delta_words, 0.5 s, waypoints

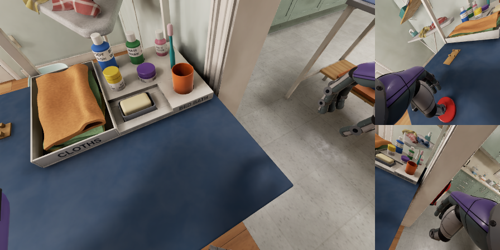R 264 233 173, 0 100 0, -22 0 98, 34, tips 15 22 124, 21 71 126, 4 71 125, -12 72 122. L -611 298 14, 0 100 1, 4 1 -100, 36, tips 15 -21 124, 24 -72 125, 6 -72 125, -10 -40 66. Base. Head 8 56. Camera 355, 0 83 56, 100 0 0

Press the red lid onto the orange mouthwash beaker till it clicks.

R right 0t500499500i500500500m500500500r500500500 L left 9 down 21 near 11 ccw 1 open 1t500500500i500500500m500500500r500501500 B500500500 E500499
